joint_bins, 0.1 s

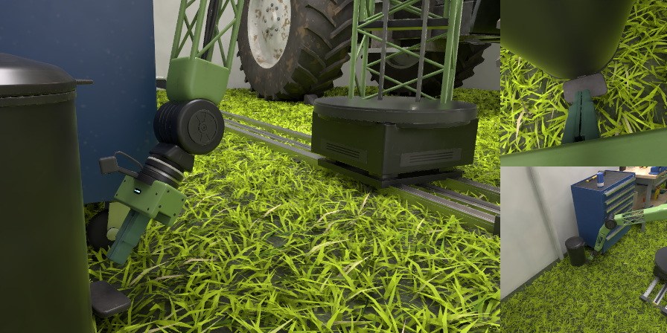R joints 6 99 64 16 -20 -7, 1045 -130 84, 57 -16 -81, -27 -96 0, 0. Torso joints 478. Base. Camera 1459 358 381, -83 -50 -23, -52 85 1

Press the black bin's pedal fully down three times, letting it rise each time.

128 128 127 128 128 128 3 128 128 128 128
